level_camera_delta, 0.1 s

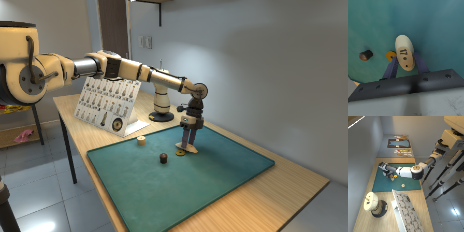R 64 420 732, -17 96 -23, 57 29 77, 44. Base. Camera 447, 1 37 93, 100 -2 0

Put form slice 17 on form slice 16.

R496501493499500501498 B500500500
